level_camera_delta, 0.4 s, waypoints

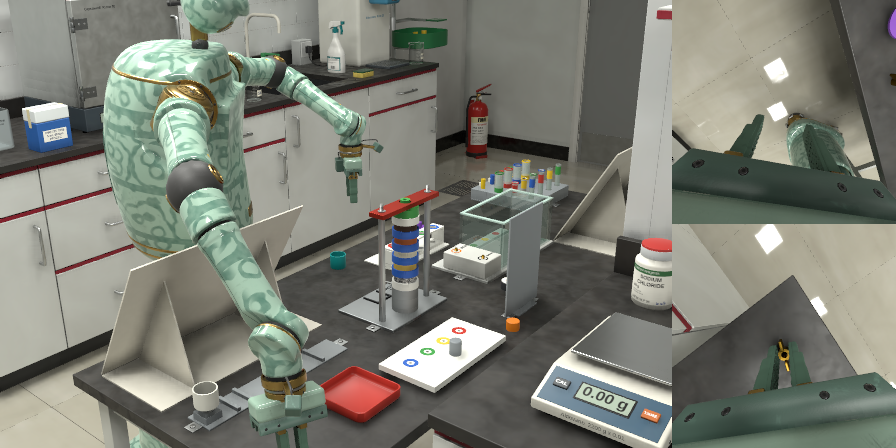R -85 779 1017, 9 98 -18, -90 0 -44, 15. L 27 721 2169, 1 100 0, 14 0 -99, 55. Base. Camera 794, -1 35 94, 100 3 0

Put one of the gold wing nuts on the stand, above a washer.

R502470505500500500485 L500500500 B500500500
